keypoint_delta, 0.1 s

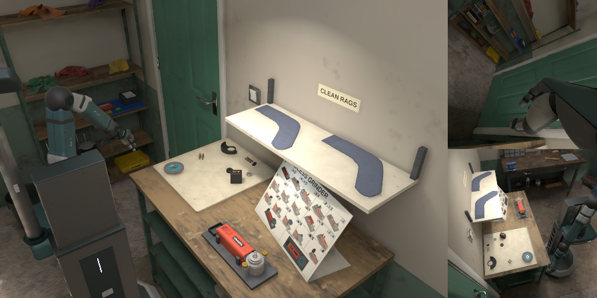R -489 1030 1661, 39 91 12, -11 -8 99, 18, tips 15 24 125, 15 70 126, 6 43 74. Base. Camera 1139, -1 54 84, 100 2 0

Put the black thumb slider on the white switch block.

R500500500500501496499500505t500500499i500500500m500500500 B500500482
